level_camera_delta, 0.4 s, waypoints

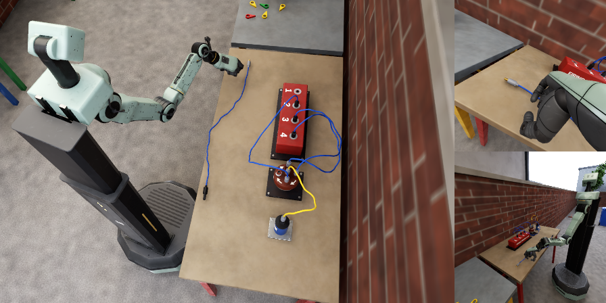R -58 1443 1281, 7 97 23, 99 -3 -14, 14, tips 22 33 128, 23 80 130, 8 52 89, -13 49 80. Base. Camera 2345, -5 88 48, 100 6 0

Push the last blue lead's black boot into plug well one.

R447483363484502503501t500500500i500500500m500500500r500500500
